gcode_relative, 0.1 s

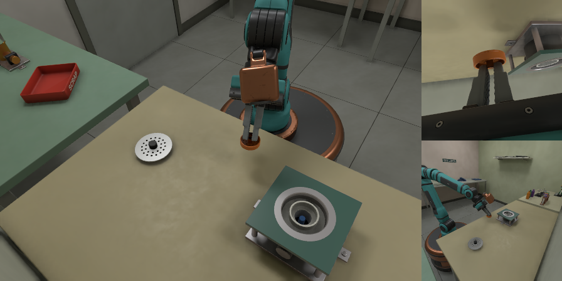R 447 365 94, 54 50 -68, -68 73 0, 8. Camera 716 705 559, -30 -60 -74, -85 52 -7

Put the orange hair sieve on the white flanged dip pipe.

G91 G1 X2.7 Y23.8 Z4.2 A-0.1 B0.0 C1.3 S0.1
